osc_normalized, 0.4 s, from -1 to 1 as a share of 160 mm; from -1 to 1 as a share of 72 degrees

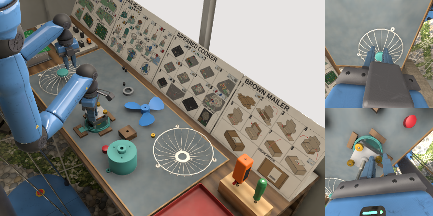R 353 -80 104, 0 0 -100, -69 -73 0, 24. L 420 228 149, 0 0 -100, -99 14 0, 24. Base. Camera -72 -1022 1131, 46 55 -70, 78 -62 3

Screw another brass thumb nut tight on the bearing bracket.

[0.000, 0.000, -0.004, -0.001, -0.005, 0.534, 1.00, 0.000, 0.000, 0.000, 0.000, 0.000, 0.000, 0.48, 0.000, 0.000, 0.000]
